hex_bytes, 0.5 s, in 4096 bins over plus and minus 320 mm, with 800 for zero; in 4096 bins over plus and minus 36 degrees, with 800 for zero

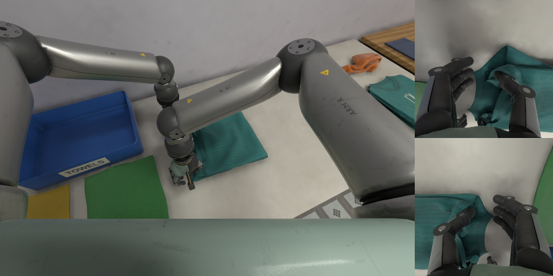R -74 620 223, 0 100 -1, -92 0 -39, 35, tips 0 -27 145, 23 26 147, 0 26 147, -23 25 147. L -132 616 420, 0 100 -1, 92 0 40, 38, tips 0 29 145, 23 -27 147, 0 -27 147, -23 -27 147. Base. Head 0 58. Camera 651, 0 85 53, 100 0 0

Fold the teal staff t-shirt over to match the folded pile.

80081877A8008008008F38007D680080082480080082480080082B8017FD7F577F8008008008E48008228008007E18008007E48008007E1800800800800800800
